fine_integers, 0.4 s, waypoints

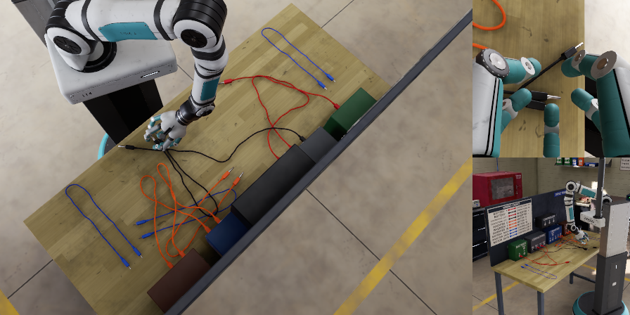R 234 77 101, -3 -71 -70, -94 26 -22, 45, tips 0 -31 146, 29 -9 146, 18 25 146, -17 25 146, -29 -9 146. Base. Camera 759 124 1351, -27 15 -95, 37 93 4
23358,7743,10058,14422,-20777,8452,4514,0,-3065,14644,2889,-946,14644,1809,2475,14639,-1748,2488,14630,-2914,-946,14631,0,0,0

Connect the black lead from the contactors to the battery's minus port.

21150,-2151,7163,8808,-22906,6385,4443,0,-3048,14676,2914,-952,14649,1834,2494,14649,-1742,2462,14606,-2910,-1026,14584,10,-2,-1
